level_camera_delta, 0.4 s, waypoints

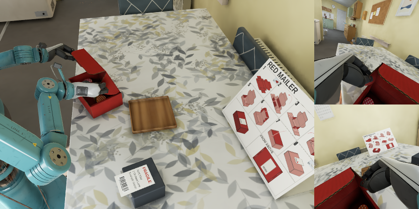R -230 669 765, 27 54 80, 95 0 -32, 0, tips 17 39 123, 22 52 125, 5 52 122. L -371 669 958, 84 54 3, 4 0 -100, 0, tips 16 -40 123, 21 -53 125, 5 -53 124. Base. Camera 831, -1 71 70, 100 1 0

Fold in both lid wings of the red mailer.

R485500520495501502501t503526487i498481490m500498499 L515499479500499504500t503471485i499519491m500508496 B500500500
